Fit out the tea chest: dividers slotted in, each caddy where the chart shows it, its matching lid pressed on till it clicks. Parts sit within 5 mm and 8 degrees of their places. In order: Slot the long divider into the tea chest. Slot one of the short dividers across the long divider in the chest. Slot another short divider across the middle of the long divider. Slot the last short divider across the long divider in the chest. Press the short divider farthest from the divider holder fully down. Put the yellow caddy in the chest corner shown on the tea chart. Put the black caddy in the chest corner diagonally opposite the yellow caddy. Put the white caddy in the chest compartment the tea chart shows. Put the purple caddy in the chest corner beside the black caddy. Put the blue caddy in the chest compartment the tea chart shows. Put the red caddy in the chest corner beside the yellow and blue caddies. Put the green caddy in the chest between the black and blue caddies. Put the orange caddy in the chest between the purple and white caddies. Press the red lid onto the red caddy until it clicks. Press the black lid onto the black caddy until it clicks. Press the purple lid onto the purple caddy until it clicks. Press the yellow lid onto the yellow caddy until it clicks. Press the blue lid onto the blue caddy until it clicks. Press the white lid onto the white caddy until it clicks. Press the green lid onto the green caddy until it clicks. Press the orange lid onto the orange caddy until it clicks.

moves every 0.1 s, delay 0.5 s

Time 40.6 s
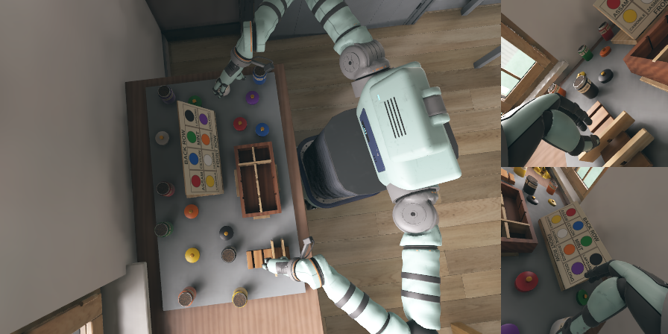C582 R481735348500600500419500441081t513490603i518589604m503590605e539706424 L518754209500600500599500513017t513476604i517446606m504446606e603699172

L501499501
hold
L501498501
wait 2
L501506500
L501512500
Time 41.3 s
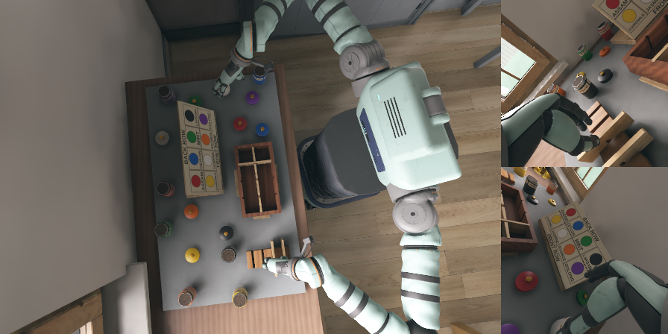C582 R481735349500600500419500441081t513490603i518589604m503590605e539706424 L518755210500600500599500513017t513476604i517446606m504446606e603699172

L501515500
L501514500
L501511500
L501506500
L501502500
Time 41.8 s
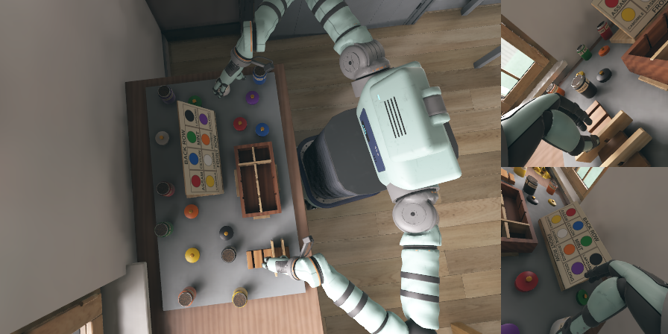C582 R481735349500600500419500441081t513490603i518589604m503590605e539706424 L518757210500600500599500513017t513476604i517446606m504446606e602700172

L501500500
hold
hold
Lt500498500i500504500m500503500
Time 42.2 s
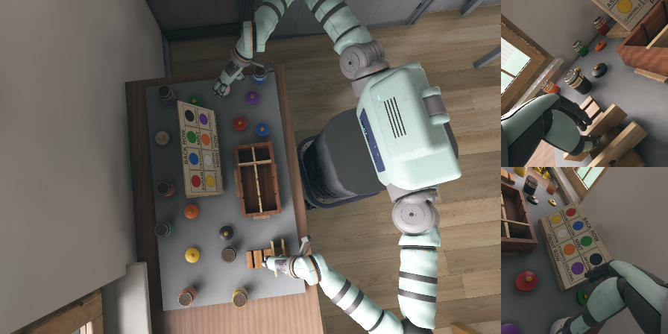C582 R481735348500600500419500441081t513490603i518589604m503590605e539706424 L518763210500600500599500513017t513476604i517446606m504446606e602703171

Lt500496500i500506500m500506500
Lt500496500i500506500
Lt500496500i500507499m500506499
Lt500496500i500507499m500506499
Lt500496500i500506500m500505500
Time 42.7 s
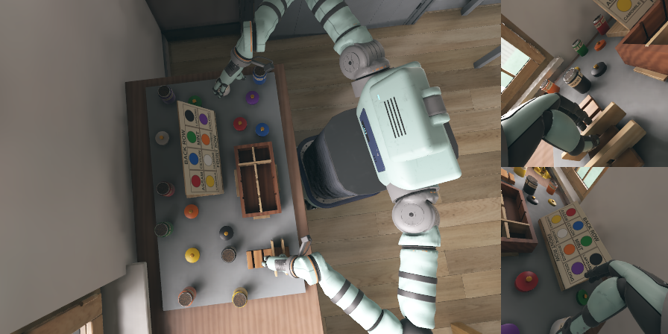C582 R481735349500600500419500441081t513490603i518589604m503590605e539706424 L518763210500600500599500513017t513476604i517446606m504446606e601703171

Lt500499500i500503500m500505500
Lt500497499i500502499m500500499
Lt500493497i500504497m500501498
Lt501487495i500504497m500501498
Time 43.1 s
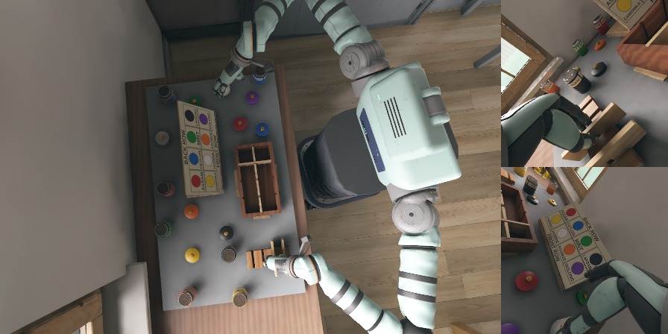C582 R481735349500600500419500441081t513490603i518589604m503590605e539706424 L518763210500600500599500513006t513471604i517453605m504452605e601703171

L501497501
L501485502500502500500t501489497i499507497m500503499
L500472505500505500500
L498464518500514500500t501491497
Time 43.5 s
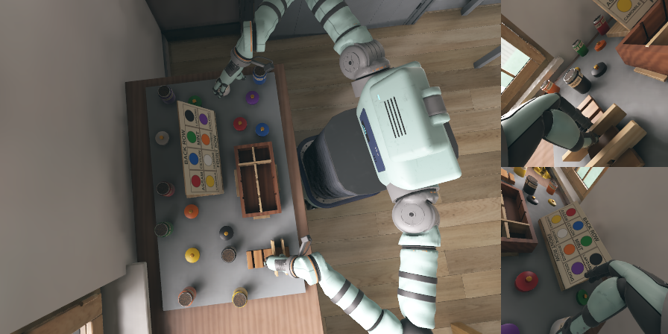C582 R481735349500600500419500441081t513490603i518589604m503590605e539706424 L518763210500600500599500513003t513472605i517457606m504456605e601703171

L495461532500524500500m500504498
L492467543500532499500
L490475549500537500500
L490482551501539500500
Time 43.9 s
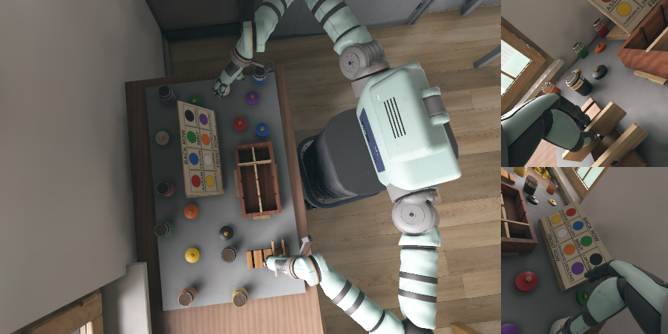C582 R481735348500600500419500441081t513490603i518589604m503590605e539706424 L518759210500600500599500511001t513469604i518455605m503454605e602702171

L491487550501539500500
L491490550501539500500
L491493550501539500500
L490497554500539500500
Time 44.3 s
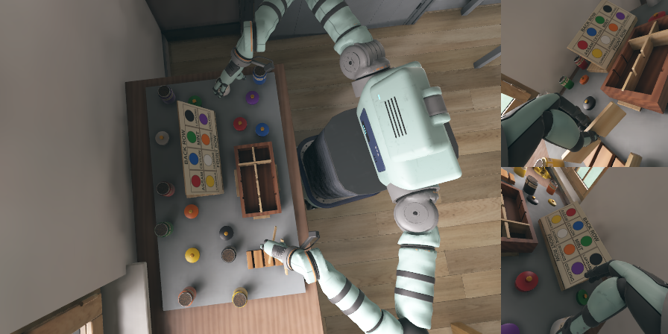C582 R482735349500600500419500441081t513490603i518589604m503590605e539706424 L514745226500600499596499471001t513469604i517455605m503455605e597699173

L490501557500536501500
L491507553501528501500
L493512543501519500500
L497516525500510501500
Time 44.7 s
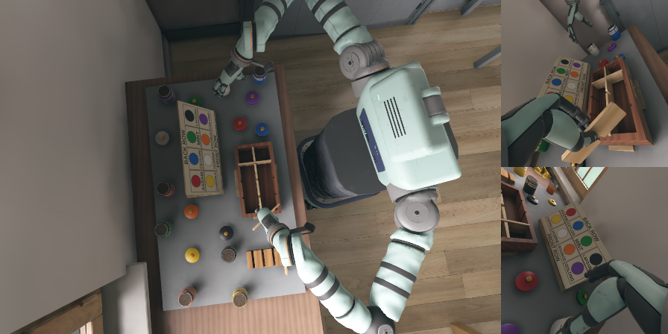C582 R481735349500600500419500441081t513490603i518589604m503590605e539706424 L510740248501600500563499422001t513469604i517455605m503455605e578704178

L499518510
L501511502
hold
L501499499
